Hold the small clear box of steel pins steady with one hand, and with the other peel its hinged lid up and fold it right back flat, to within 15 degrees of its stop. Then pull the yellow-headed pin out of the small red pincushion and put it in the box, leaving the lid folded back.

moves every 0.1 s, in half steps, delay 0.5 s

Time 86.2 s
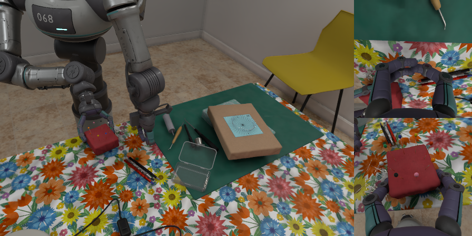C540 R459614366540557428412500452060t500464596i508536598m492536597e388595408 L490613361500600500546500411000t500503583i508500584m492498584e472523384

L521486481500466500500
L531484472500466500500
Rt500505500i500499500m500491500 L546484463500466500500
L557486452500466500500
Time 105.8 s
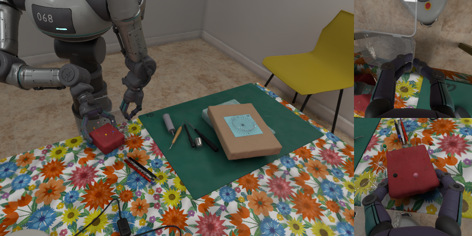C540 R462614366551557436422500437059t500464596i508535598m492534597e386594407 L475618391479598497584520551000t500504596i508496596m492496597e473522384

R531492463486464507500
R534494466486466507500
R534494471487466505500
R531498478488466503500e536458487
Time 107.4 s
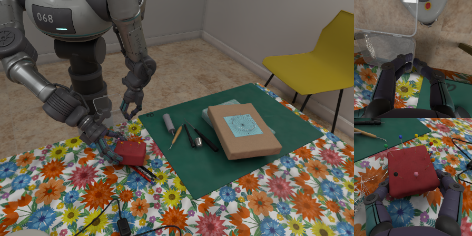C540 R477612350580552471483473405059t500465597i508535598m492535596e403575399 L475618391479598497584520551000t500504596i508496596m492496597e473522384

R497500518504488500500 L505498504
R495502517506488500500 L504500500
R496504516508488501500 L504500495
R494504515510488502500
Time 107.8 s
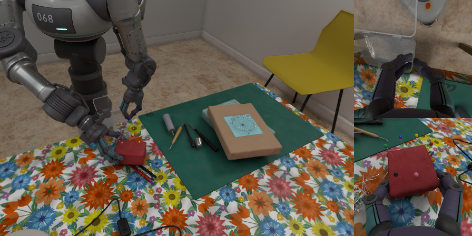C540 R477612351581553473485474405059t500465597i508535598m492535596e402575399 L475618391479598496584520551000t500504596i508496596m492496597e473522384

R495502517511488500500
R495502517513488501500
R494504515516488503500
R494504515518490503500
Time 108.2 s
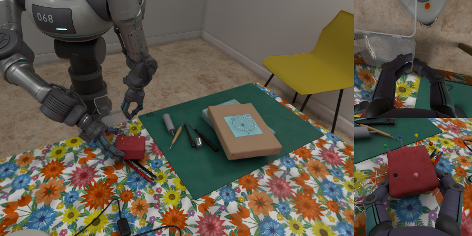C540 R476612355583554482494478403059t500464596i508535598m492535596e400576398 L475618392479598497584520551000t500504596i508496596m492496597e473523384

R495504517518490503500e512486498
R494504515514490504500e510484498
R495502513507490503500e505492498
R498500510504494502500e501498498
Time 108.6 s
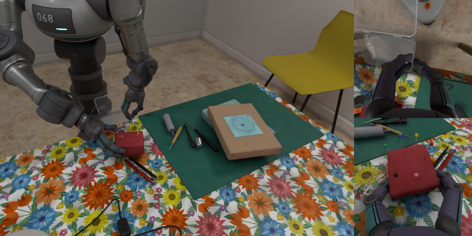C540 R475613358583555495503487401059t500465596i508535598m492535596e400576398 L476618392479598497584520551000t500504596i508496596m492496597e474522384

hold
R500500500
hold
hold
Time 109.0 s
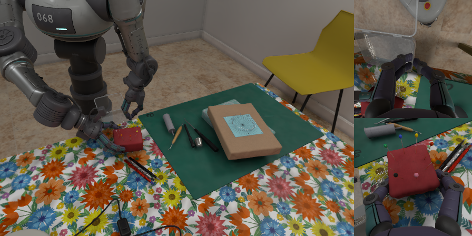C540 R473614362582557508510498401059t500465596i508535598m492535596e403574398 L476618392479598497584520551000t500504596i508496596m492496597e474522384

hold
hold
hold
hold
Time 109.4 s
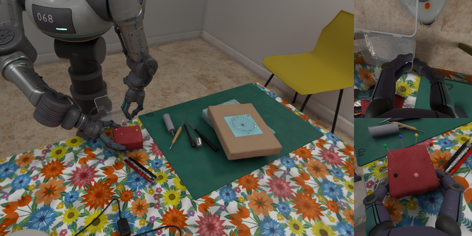C540 R473614363581557510512499401059t500465596i508535598m492535596e403574398 L476618392479598497584520551000t500504596i508496596m492496597e474522384

hold
hold
hold
hold
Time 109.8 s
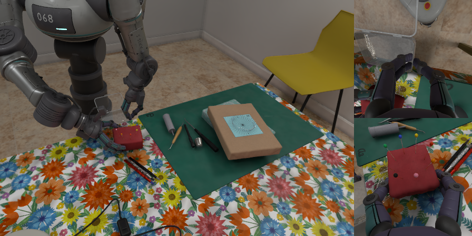C540 R473614363581557510512499401059t500465596i508535598m492535596e403574398 L476618392479598497584520551000t500504596i508496596m492496597e474522384

hold
R498500506500498500500
R495500511500496500500
R495500511500494500500
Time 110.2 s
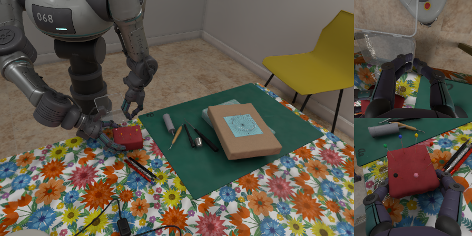C540 R473614363581557510512499401059t500465596i508535598m492535596e403574398 L476618392479598497584520551000t500504596i508496596m492496597e474522384

R497500512500494500500
hold
hold
hold
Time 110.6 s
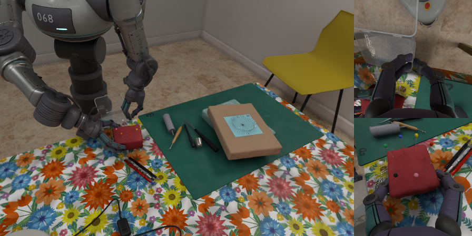C540 R473614363581557511513499401059t500465596i508535598m492535596e402574398 L476618392479598497584520551000t500504596i508496596m492496597e474522384

hold
hold
hold
hold
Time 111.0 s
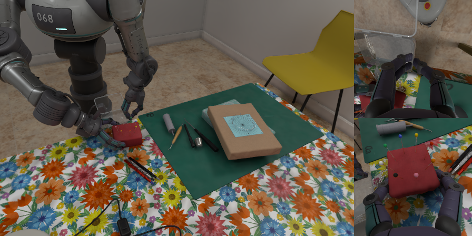C540 R472614365581557513516500401059t500465596i508535598m492535596e399574397 L476618392479598497584520551000t500504596i508496596m492496597e474522384

hold
hold
hold
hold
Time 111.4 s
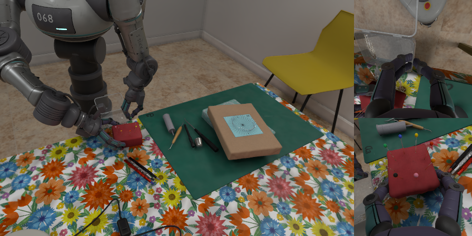C540 R472614365581557513516500401059t500465596i508535598m492535596e399574397 L476618392479598497584520551000t500504596i508496596m492496597e474522384

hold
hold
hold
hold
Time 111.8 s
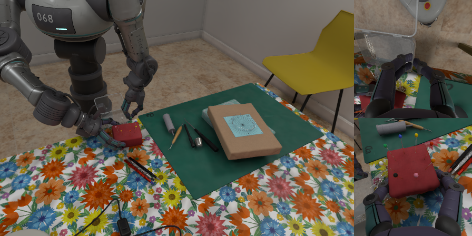C540 R472614365581557513516500401059t500465596i508535598m492535596e399574397 L476618392479598497584520551000t500504596i508496596m492496597e474522384

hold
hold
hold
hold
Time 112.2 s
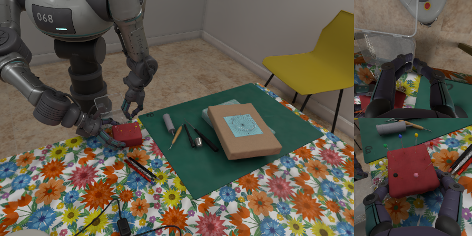C540 R472614365581557513516500401059t500465596i508535598m492535596e399574397 L476618392479598497584520551000t500504596i508496596m492496597e474522384

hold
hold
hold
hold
